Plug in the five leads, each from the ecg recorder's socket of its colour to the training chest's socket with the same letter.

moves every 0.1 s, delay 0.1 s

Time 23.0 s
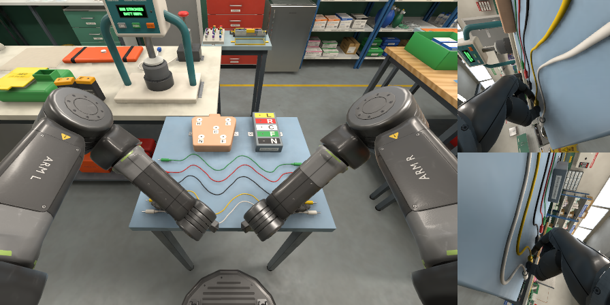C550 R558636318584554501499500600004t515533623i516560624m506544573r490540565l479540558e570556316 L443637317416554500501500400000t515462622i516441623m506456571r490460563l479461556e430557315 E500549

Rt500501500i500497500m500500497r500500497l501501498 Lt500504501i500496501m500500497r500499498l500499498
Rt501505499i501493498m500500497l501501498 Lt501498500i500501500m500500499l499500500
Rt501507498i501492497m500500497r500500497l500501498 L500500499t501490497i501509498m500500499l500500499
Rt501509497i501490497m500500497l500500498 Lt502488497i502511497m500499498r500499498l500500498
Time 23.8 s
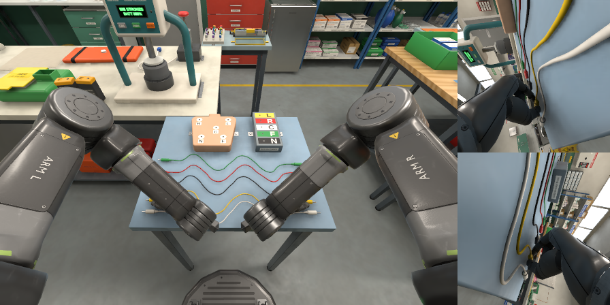C550 R558636317584554501499500600000t515535623i516557624m507544565r490541558l479541552e571555316 L443636317416554500501500400000t516463623i516441624m506456564r490458558l478459552e430556315 E500549

R500474505501501510500t501504499i501497499m500501498l500501499 L503474504501499490500t500496499i500504499r499499498e482471497
R499468510501502513500t501502499i501498499m500501500r499502500 L505468509501498487500t500498499i500502499m500500501r500499500
R497465515502503514500i500498499m500500501l500500501 L508464513502498486500t500497499r500500501l501500501
R495463522502502515500t500503499i500497499r500500501 L512463520502498485500t500496499i500504499m500501502
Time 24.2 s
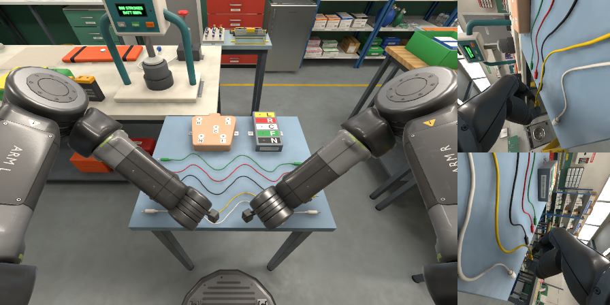C550 R558626320576565500501499600002t515535623i516558624m507545563r490542556l478542551e579545314 L444627319424564499502501400001t515464623i516441625m506455563r490457556l478458551e423546313 E500549

R494463528502502515500 L515463526502498485500
R493463534503502515500 L518462531502498485500e482471487
R492464538503502515500m500500501 L520464534502498485500
R491466541502502515500 L522466537502498485500
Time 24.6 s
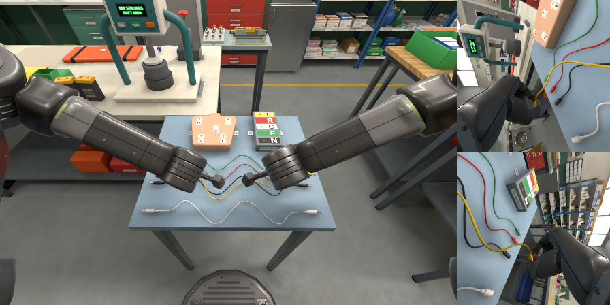C550 R554610334558581500505496600002t515535623i516558624m507544564r490542558l478542552e594529305 L452610332442581500506504400000t515464623i516440625m507456565r490458558l479458552e413531306 E500549

R490468542502502515500 L522468538502498485500
R490473541502502515500t501504499i501496499 L522472538502498485500t501495499i501505498l500501500
R491477540503502515500t501506499i501494499m500500499 L522477537503498485500t501496499e502496500
R491481541503502515500t500504499i500496499r499501499l501500499 L522482537503498485500t501494499i501506498e504499502
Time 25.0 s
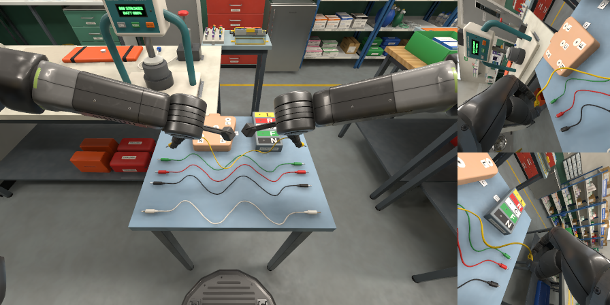C550 R549598352539592500509496600002t515535623i516558624m507544565r490542558l478542552e598527301 L462598349461592500510505401000t515464624i516441625m507456565r490458558l478459552e411528305 E500549

R491485541503502515500t500505499i500494498 L523485537503498485500t500493498i501507498m500500499r500500499e506504504
R491491541503502515500t501507498i501493497m500501499l500500499 L522491537502498485500t500491497i501508497l500499499e507510506
R491496541503502515500t501508497i501492497 L522495537502498484500t501490497i502510497m500499498e509511507
R491501541503502516500t501510497i501491497r500500499 L522501537502498484500t501489496i502511496r500499499e511513508
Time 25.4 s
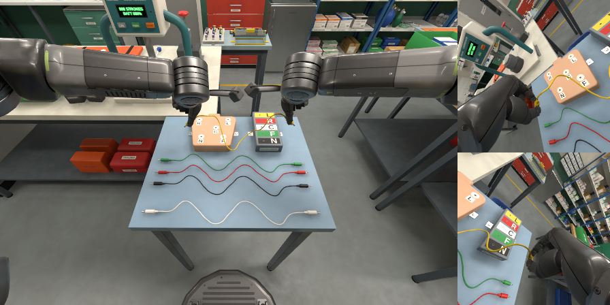C550 R544593370518598502513495599001t515535623i516557624m507545564r489543557l478542551e598530303 L473593365482598502515505401000t515463624i516441624m507456564r490458557l478459552e414531307 E500549

R490506540503502516500t501511497i502490497 L522506537503498485500i502512496
R491510540503502515500 L522511537503498485500t501489496
R491514541503502515500t501511497i502489496 L522514537503498485500
R490518540503502515500i501488496m500500499 L521518536503498485500
